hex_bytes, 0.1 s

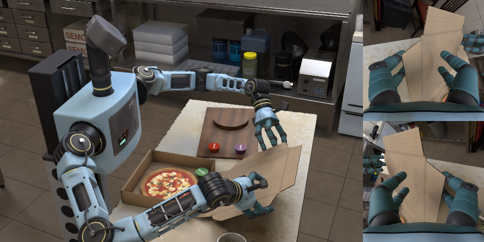R 182 816 936, 62 58 53, 15 58 -80, 64, tips 19 -40 131, 19 41 131, -19 40 131, -19 -40 131. L 266 816 1178, 16 58 -80, -61 -58 -54, 64, tips 19 40 131, 19 -40 131, -19 -40 131, -19 40 131. Base. Camera 961, -3 51 86, 100 5 0

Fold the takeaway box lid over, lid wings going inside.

7FC7C07C474986C7B36E88008008008008008008008008008008008007FC8387D18C38558436F2800800800800800800800800800800800800800800800
